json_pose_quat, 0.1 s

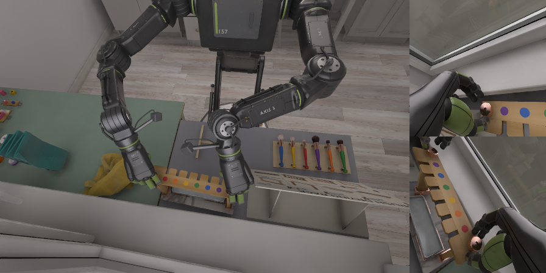R 634 -192 211, 0 0 -100, 82 57 0, 32, tips 15 23 125, 24 70 125, 7 70 125, -10 40 66, -21 39 60. L 640 60 230, 1 0 -100, -87 -49 -1, 33, tips 14 -22 124, 24 -70 125, 6 -71 126, -10 -40 66, -22 -39 59. Base. Camera 819 71 871, -46 -17 -87, -20 98 -8
{"right": {"position": [0.634, -0.192, 0.211], "rotation": [0.001, 0.462, 0.887, 0.002], "gripper": 0.032, "thumb": [0.015, 0.023, 0.125], "index": [0.024, 0.070, 0.125], "middle": [0.007, 0.070, 0.125], "ring": [-0.010, 0.040, 0.066], "little": [-0.021, 0.039, 0.060]}, "left": {"position": [0.640, 0.060, 0.230], "rotation": [0.002, -0.863, 0.506, -0.003], "gripper": 0.033, "thumb": [0.014, -0.022, 0.124], "index": [0.024, -0.070, 0.125], "middle": [0.006, -0.071, 0.126], "ring": [-0.010, -0.040, 0.066], "little": [-0.022, -0.039, 0.059]}, "base": [0.000, 0.000, 0.000]}

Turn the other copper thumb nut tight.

{"right": {"position": [0.634, -0.191, 0.211], "rotation": [0.001, 0.461, 0.888, 0.002], "ring": [-0.010, 0.040, 0.067]}, "left": {"position": [0.639, 0.060, 0.221], "rotation": [0.002, -0.880, 0.475, -0.003], "gripper": 0.034, "thumb": [0.014, -0.022, 0.123], "index": [0.024, -0.071, 0.125], "little": [-0.021, -0.039, 0.059]}}
